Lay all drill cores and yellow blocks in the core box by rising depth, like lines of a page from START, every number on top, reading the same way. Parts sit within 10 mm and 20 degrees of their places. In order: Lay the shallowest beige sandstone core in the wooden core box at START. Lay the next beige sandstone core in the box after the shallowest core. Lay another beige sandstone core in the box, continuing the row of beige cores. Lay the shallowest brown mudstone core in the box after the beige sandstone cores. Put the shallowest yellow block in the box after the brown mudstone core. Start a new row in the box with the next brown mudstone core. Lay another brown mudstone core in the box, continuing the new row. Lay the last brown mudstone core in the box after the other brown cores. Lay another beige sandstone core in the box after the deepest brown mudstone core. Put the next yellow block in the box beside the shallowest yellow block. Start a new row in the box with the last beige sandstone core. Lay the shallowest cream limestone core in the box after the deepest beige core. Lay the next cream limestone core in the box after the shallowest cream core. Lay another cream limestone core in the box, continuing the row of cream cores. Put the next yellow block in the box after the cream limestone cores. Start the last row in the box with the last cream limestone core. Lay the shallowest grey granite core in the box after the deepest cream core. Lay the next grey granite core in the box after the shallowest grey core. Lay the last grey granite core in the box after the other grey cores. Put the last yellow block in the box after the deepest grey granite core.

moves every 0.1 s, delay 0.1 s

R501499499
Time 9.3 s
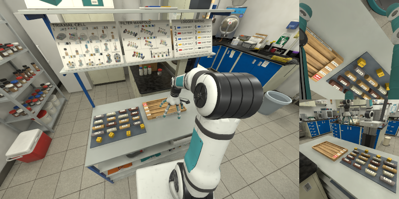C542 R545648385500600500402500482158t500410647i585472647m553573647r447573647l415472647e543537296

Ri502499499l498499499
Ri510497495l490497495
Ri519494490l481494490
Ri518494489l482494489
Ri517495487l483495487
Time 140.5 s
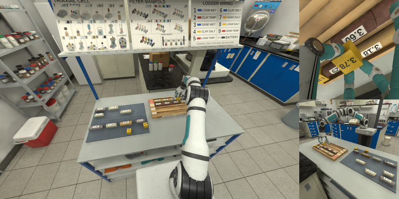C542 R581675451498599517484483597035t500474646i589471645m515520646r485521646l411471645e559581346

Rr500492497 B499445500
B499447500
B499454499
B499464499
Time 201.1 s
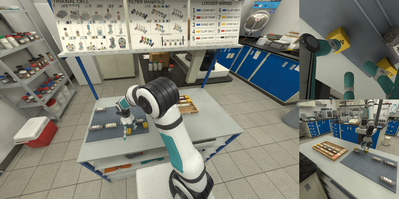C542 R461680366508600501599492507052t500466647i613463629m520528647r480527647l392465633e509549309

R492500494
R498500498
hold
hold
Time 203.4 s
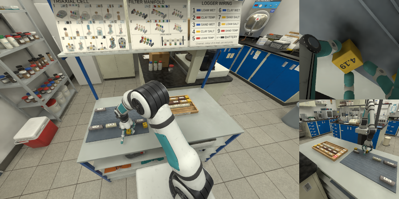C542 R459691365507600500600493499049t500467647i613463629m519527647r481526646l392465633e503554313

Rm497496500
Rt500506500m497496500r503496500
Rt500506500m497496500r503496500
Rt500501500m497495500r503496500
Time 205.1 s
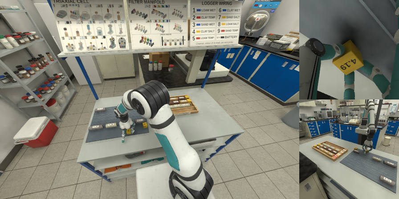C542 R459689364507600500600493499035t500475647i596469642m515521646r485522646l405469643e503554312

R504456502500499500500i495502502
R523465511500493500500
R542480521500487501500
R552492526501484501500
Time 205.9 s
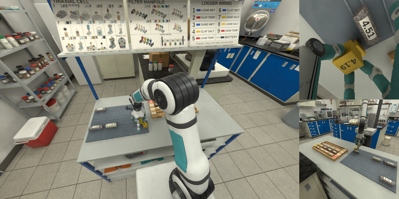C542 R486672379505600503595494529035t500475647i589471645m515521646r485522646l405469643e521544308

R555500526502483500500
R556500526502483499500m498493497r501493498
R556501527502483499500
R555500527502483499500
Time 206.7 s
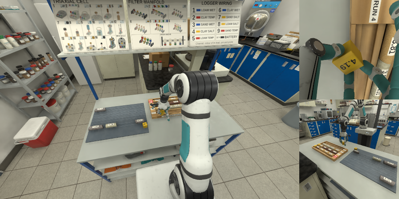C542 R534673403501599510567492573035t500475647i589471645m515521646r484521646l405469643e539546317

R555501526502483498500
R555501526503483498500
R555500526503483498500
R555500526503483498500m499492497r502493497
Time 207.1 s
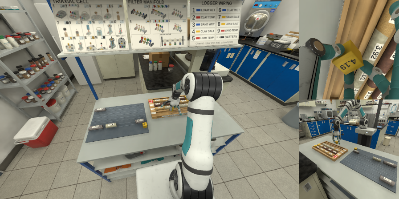C542 R558674415500599513546488588035t500475647i589471645m515521646r484521646l405469643e548552324

R555500526503483498500
R554500527503483498500
R554500527503483497500
R554500526503483497500
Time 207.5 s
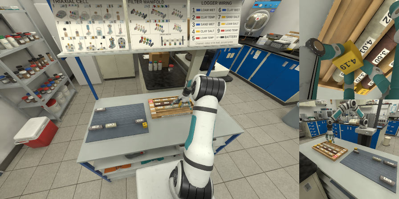C542 R582674427498599517521484596035t500475647i589471645m515521646r485521646l405469643e559560332

R553500525503483497500
R550502523503485498500
R543504521503487498500
R531504515502490498500
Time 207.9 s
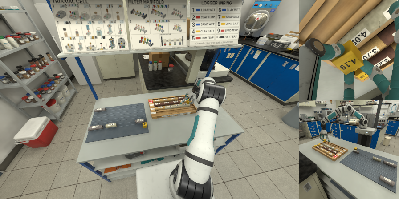C542 R606675438497598520496480598035t500475647i589471645m515521646r485521646l405469643e571574339

R519503509502494498500
R509501503
R502499500
hold
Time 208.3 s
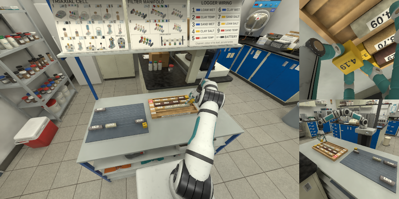C542 R615677443496598521485478596035t500474647i589471645m515521646r485521646l405469643e576584342

hold
hold
hold
R498498499
R497498498500499500500m499493498r500493498
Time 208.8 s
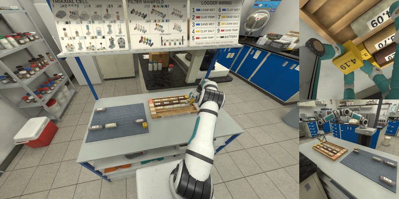C542 R616677443497598522485478596035t500474647i589471645m515521646r485521646l405469643e576583342

hold
R499499499500500500500
hold
hold
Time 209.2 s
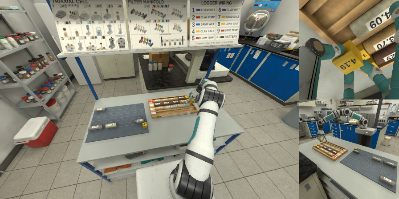C542 R615677443497598522485478596035t500475647i589471645m515521646r484521646l405469643e576583342

R498505497
R497512496
R497515497501501500500
R498515499
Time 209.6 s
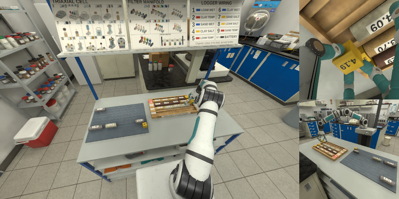C542 R614680443496598521485478596035t500475647i589471645m515521646r484521646l405469643e576584342

R499514499500500500500
R500511498
R500506497
R500503496
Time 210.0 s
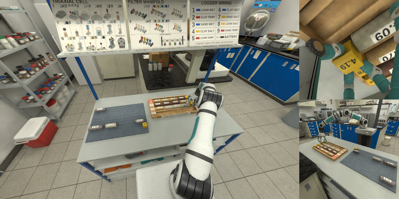C542 R614686443497598522485478596035t500475647i589471645m515521646r484521646l405469643e576586343

R500501497
R499501499500500500500
R499503501496500500500
R499504503492500499500
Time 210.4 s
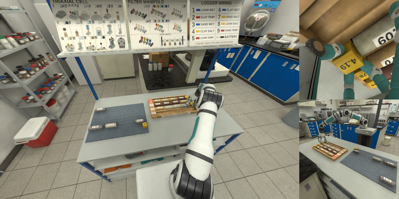C542 R614688442497598522485478596035t500475647i589471645m515521646r484521646l405469643e576586343

R499505504489500498500
R498504504489500498500
R498502502493500498500
hold
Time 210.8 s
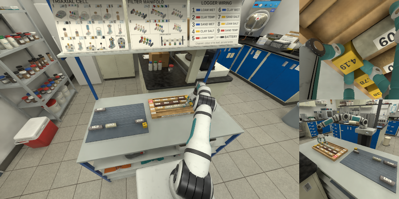C542 R614690443498600507485493599035t500475647i589471645m515521646r484521646l405469643e576600349

hold
R500499498
hold
Rt500508497m500494498r501495498l496499497
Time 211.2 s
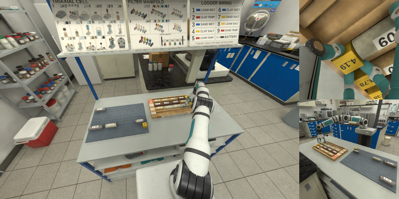C542 R614691443499600505485495599035t500475647i589471645m515521646r484521646l405469643e575602349

R499498499t500503499m500498499r500498499l499500499
Rt500499500m500501500r499500500l499500500
R499498499r499501500
R500497499t500500499m501501500
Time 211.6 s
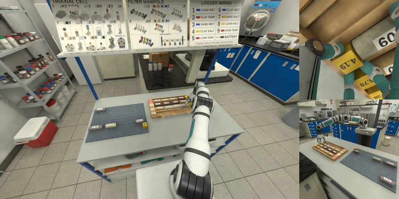C542 R614691444499600505485495599038t500473647i589471645m515522647r484522646l407470644e575602349

R500496499t500500499r499501500
R499495498t500497500i504498498m503503500r498503500l496499498
R499489498t500494500i510497495m503504500r497504500l492497495
R498481498t500496500i516495491m503503500l489496492
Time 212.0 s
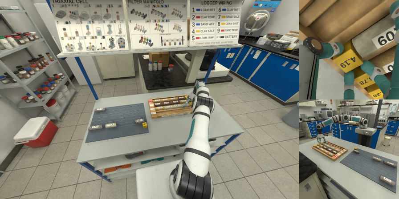C542 R614689443499600505485495599042t500471647i591470644m517524647r483524646l403469642e575601349

R493471496i515495490l492497494
R485466492t500499500i512496491m501501500l494498495
R472475487t500498500i508497493m501502500r499502500l495498496
R461490481i505498495m501502500l494498494
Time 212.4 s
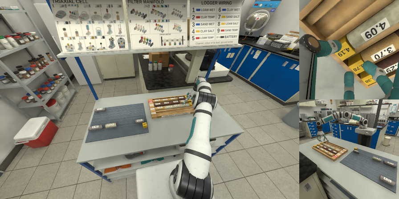C542 R609677441499600506485494599049t500467647i608465633m519526647r481526646l394465635e573591347

R453498478i503499497l493498494
R449499476l494498494
R448500475l496499496
R448501475l497499497
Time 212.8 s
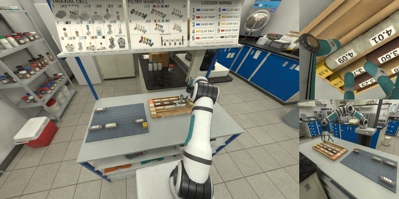C542 R589677432500600506485494599052t500466647i612464629m520528647r480528646l390464632e564573341

R447501475i501500500l498499498
R447500475
R448500475499499501500l496499496
R448501475
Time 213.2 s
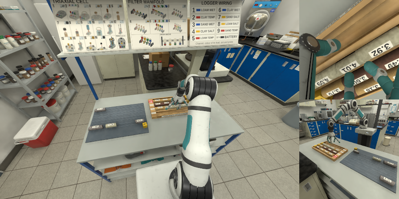C542 R565677422500600505485495599053t500466647i613463629m520528647r480528646l390464632e553561334

R448501475
R448501475
R448501475
R448501475
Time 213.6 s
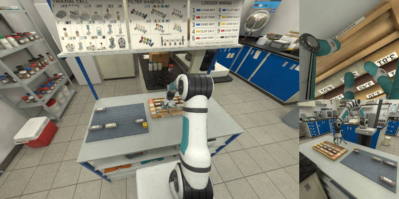C542 R542678411500600505484495599053t500466647i613464629m520528647r480528646l389464631e543554328

R448501475
R449501475
R452502477500499501500
R457502479
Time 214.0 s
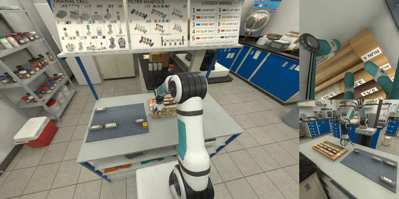C542 R519679401500600505484495599053t500466647i613464629m520528647r480528646l389464631e534550322

R467502484
R479502489
R489501493
R497500497
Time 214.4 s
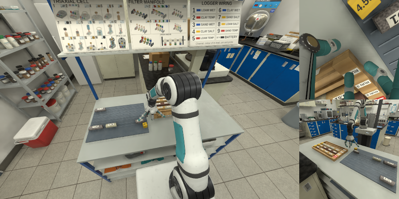C542 R506681395499600505483495598053t500466647i613464629m520528647r480528646l389464631e528549319

hold
R501499500500500500500
hold
R501499499
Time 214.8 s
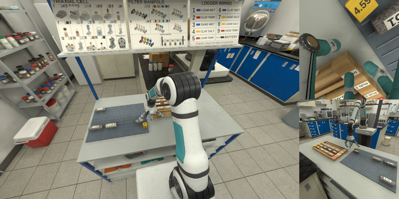C542 R505681394499600505483495598053t500466647i613464629m520528647r480528646l389464631e527549319

B500503500
B500510500
B500520500
B501530500
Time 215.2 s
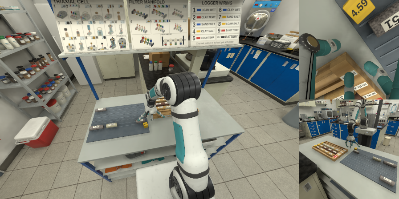C542 R504681394499600505483495598053t500466647i613464629m520528647r480528646l389464631e527549319

B501539501
B501546501
B500553501
B501558501
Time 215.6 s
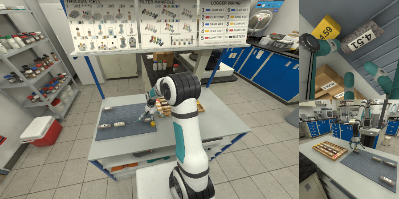C542 R505681394499600505483495598053t500466647i613464629m520528647r480528646l389464631e530549320

B501561501
B501562501
B501562501
B501561501
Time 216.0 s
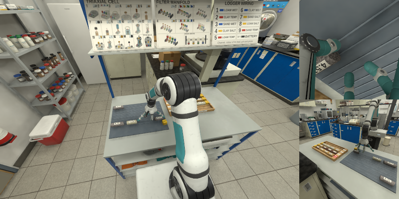C542 R505681394499600505483495598053t500466647i613464629m520528647r480528646l389464631e531549320

B501558500
B501554500
B501547501
B500540501
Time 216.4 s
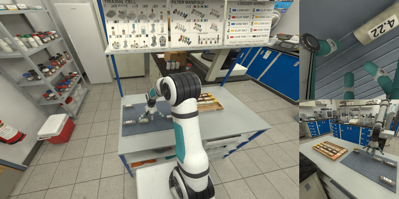C542 R505681394499600505483495598053t500466647i613464629m520528647r480528646l389464631e531549320

B500531501
B500522500
B500512500
hold
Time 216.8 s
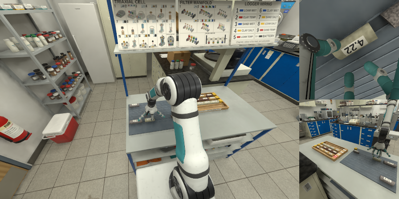C542 R506680395499600505483495598053t500466647i613464629m520528647r480528646l389464631e529549319

hold
hold
hold
hold
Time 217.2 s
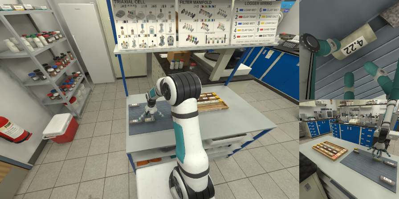C542 R505681394499600505483495598053t500466647i613464629m520528647r480528646l389464631e527549319

hold
hold
R501506500
R501514501
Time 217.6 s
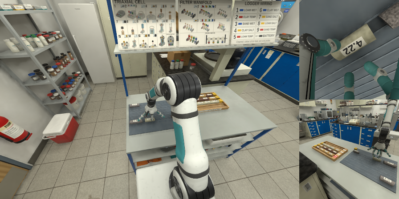C542 R505681394499600505483495598053t500466647i613464629m520528647r480528646l389464631e527549319

R501519502500501500500
R501520501t500502500m499499500r500499500l498499498
R501518500t500503499m499498499r501499500
R501514500t500507498i498500502m497495499r503496499l500500499
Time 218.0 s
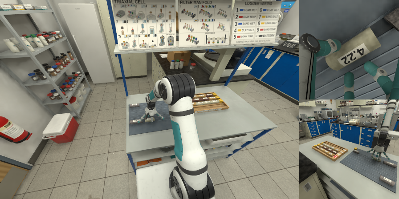C542 R505689395499600505484495599051t500467647i613464629m520527647r480528646l389464631e526553324

R501507499t500501500i500499500m501500500r500501500l498499498
R501501499t500498501i500500499m501501501r500500501l497499497
Rt500496501
Rt500501500m499499500r500499500l498499498
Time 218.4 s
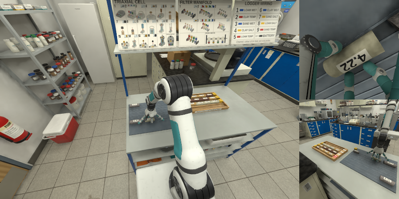C542 R505692395499600505484495599049t500468647i611464631m519526647r481527647l389464631e525555326

Rt500505500m497496500r502496500
Rr503495500
Rt500505500m497496500r503496500l499500499
Rt500499500m497496500r504496500
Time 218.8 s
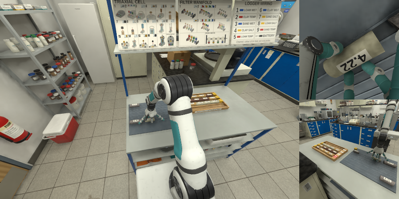C542 R505692395499600505484495599042t500471647i609465633m517523647r483523647l388463630e525555326

Rt500499500m497496500r504496500
Rm499499500r503495500
Rt500502499m499499499r501498499
Rt500512495i503499498m495492496r504493496l500500499
Rt500520490i499500500m490486491r509486491l503501502
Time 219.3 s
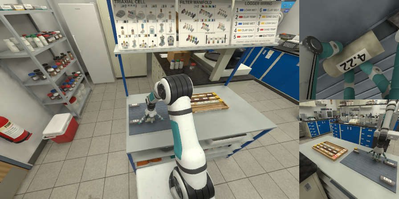C542 R505692395499600505484495599037t500470647i609465633m515521647r486520648l389464631e525555326

Rt500525486i496501503m487482488r512482488l505502504
Rt500524487i494502505m489482489l505502504
Ri494502505m491483490l503501502
Ri494502505m492483491r509482490l501500501
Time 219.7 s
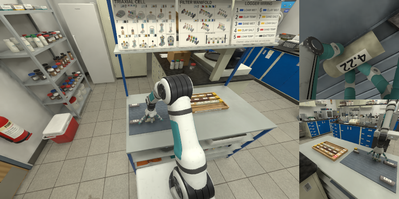C542 R505693395499600505484495599032t500473646i606465635m512519645r488519646l398467638e525555326

Ri494502504r508482490
Rm493483491l499500499
hold
R502499500i496501502m493482490r507482490
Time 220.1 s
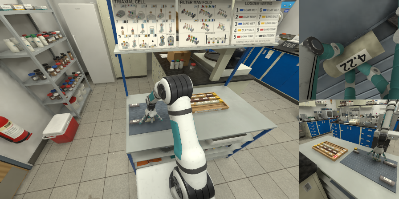C542 R505692395499600505484495599031t500473646i598468641m512519645r489519646l400468640e525555326

R503499500i496502503
Ri495502503m493482490
hold
Ri499500500m494482491r506481490
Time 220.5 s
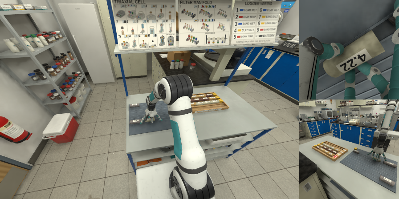C542 R505692395499600505484495599031t500473646i594469643m512519645r489519645l405469643e526555326

Ri499500500
R501495499
R502487498i498501501m494481490
R502473498
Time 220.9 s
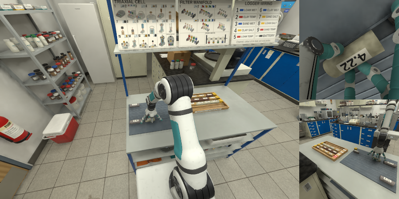C542 R505691395499600505484495599031t500473646i592470644m512519646r488519645l405469643e526554326

R503460498i498501501m495481490r505481490
R514459501
R534470508
R549484514
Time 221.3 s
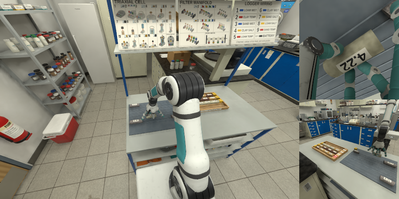C542 R510676396499600505484495599031t500473646i590471645m512518645r488519645l405469643e529548318

R555494517
R556499517
R557500516t500524486i499500500m496481490r504481490
R557500516
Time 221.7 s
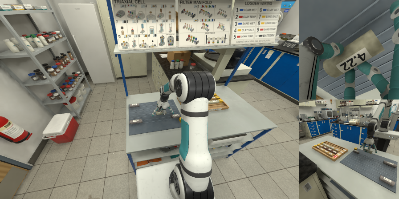C542 R534674403499600505484495599031t500473646i590471645m512518645r488519645l405469643e538548319

R557500516
R557500516
R556500516r503481490
R556500517
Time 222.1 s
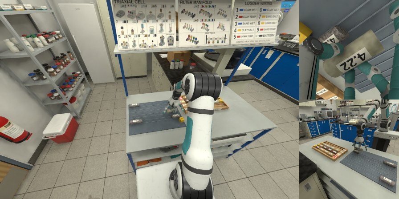C542 R559675410499600505484495599031t500473646i589471645m513518645r488518645l405469643e548552325

R556500517
R557500517m497481491r502481491
R556500516
R556500516
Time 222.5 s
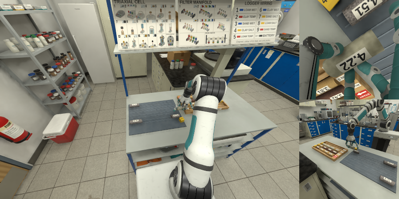C542 R584676418499600505484495599031t500473646i589471645m513518645r488518645l405469643e558559331

R556500516501501500500
R556500516
R556500517
R552501516m498481491r501481491
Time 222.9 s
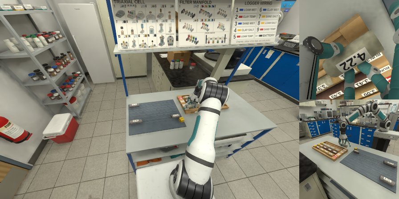C542 R609676426498600505485495599031t500472646i589471645m513518645r488518645l405469643e570570336

R547502513
R537503510
R525503507
R513501503t500525486m499481492r501482492
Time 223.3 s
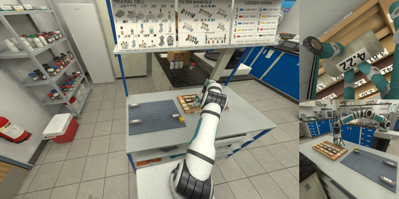C542 R627678431498600505485495599031t500472646i589471645m512518645r487518645l405469643e580587341

R504499501
hold
R499498499
hold
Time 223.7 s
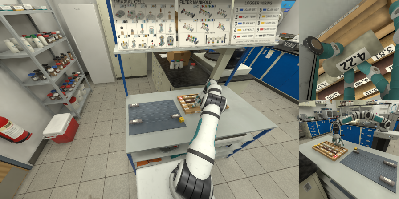C542 R630679432499600505485495599031t500472646i589471645m513518646r487518645l405469643e582591342

hold
Rm500481491r500481492
R497497498
hold
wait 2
